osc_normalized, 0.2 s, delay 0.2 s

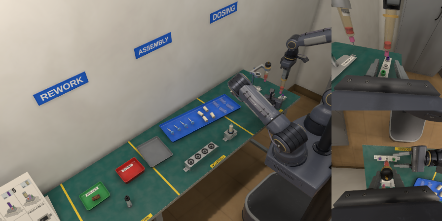R 374 -256 1015, 0 0 -100, -15 99 0, 33. L 366 -211 879, 19 -95 -26, -98 -19 0, 44. Base. Camera -254 1050 1985, 62 -40 -67, -61 -78 -10

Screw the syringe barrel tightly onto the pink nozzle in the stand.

[0.007, -0.004, 0.001, 0.002, 0.002, 0.699, 0.58, 0.011, -0.035, 0.002, 0.000, 0.000, 0.000, 0.34, 0.000, 0.000, 0.000]
